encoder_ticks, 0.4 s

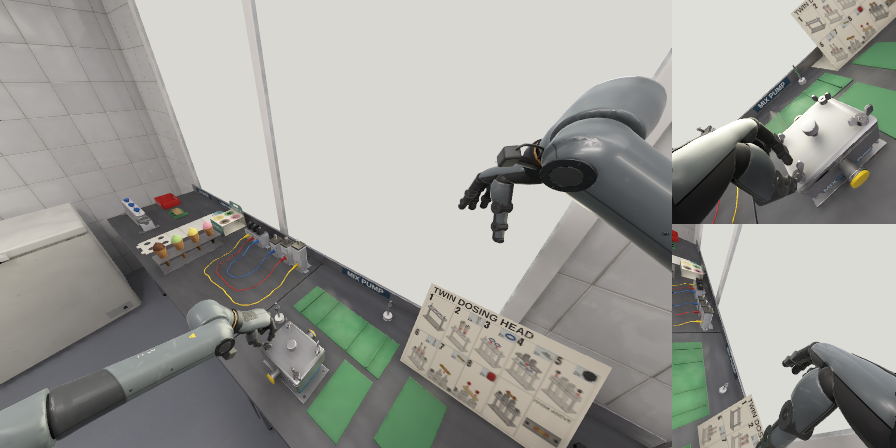R joints 42 76 -9 125 73 -96 48, 530 -275 599, 0 0 -100, 100 0 0, 96, tips 17 -13 122, 29 106 123, 6 107 125, -18 107 121. L joints 16 64 -46 108 57 -36 -1, 514 240 157, -1 1 -100, -74 67 1, 6, tips 17 -31 124, 25 -62 125, 6 -44 75, -13 -40 67. Torso joints 880. Base. Camera 139 3 835, 83 3 -55, 4 -100 0
2529,2918,1949,3476,2884,954,2594,96,17,-13,122,29,106,123,6,107,125,-18,107,121,2226,2777,1523,3277,2692,1637,2035,6,17,-31,124,25,-62,125,6,-44,75,-13,-40,67,880,0,0,2048

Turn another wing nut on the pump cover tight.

2530,2918,1948,3475,2884,954,2594,96,17,-13,122,29,106,124,6,107,125,-18,107,121,2250,2763,1494,3236,2751,1654,1945,6,17,-31,124,25,-63,125,6,-44,75,-13,-40,67,880,0,0,2048
